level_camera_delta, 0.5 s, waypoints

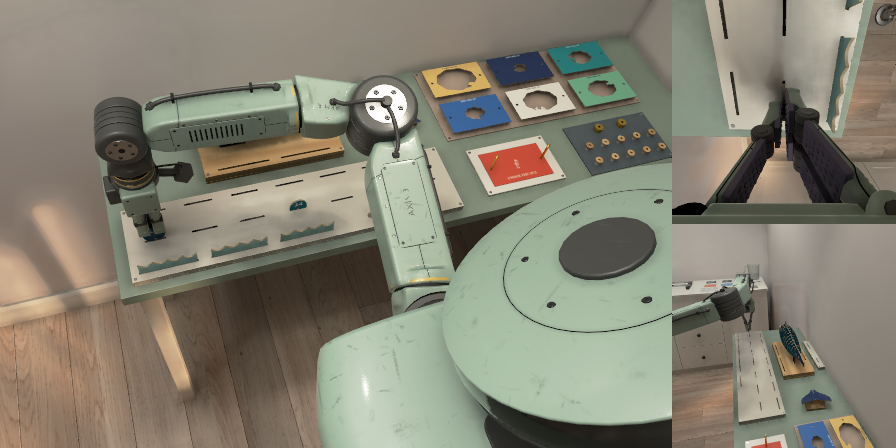R -233 916 548, 0 100 0, 31 0 -95, 2. Base. Camera 971, 8 85 52, 100 -9 0

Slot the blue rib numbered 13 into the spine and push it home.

R561438559500459500498 B500500500
